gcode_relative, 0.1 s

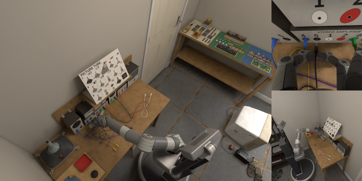R 755 279 45, 62 7 -78, -1 -99 -10, 4, tips 0 -16 158, 30 125 157, 0 10 161, -30 127 155. Camera 117 593 1460, 33 -49 -81, -77 -63 7

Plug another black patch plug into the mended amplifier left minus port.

G91 G1 X3.1 Y-0.8 Z-0.3 A0.0 B0.0 C0.0 S0.0
